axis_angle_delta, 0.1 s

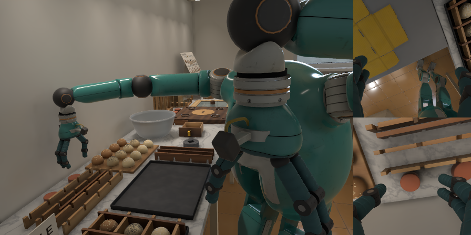R 590 -424 952, -1 1 -100, 81 58 -1, 78, tips 0 -48 145, 12 47 147, -12 47 147. L 478 351 1119, 0 1 -100, 21 -98 -1, 126, tips 0 75 145, 12 -74 147, -12 -74 147. Base. Camera 702 546 1327, -48 -84 -26, -86 51 -6

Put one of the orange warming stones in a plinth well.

right position: 0.8 -2.1 -1.4; rotation: -0.23 0.03 -0.97 3.1; gripper: 7.8; thumb: 0.0 0.0 0.0; index: 0.0 0.1 0.0; middle: 0.0 0.1 0.0
left position: 0.0 0.0 0.0
base: 0.0 0.0 0.0
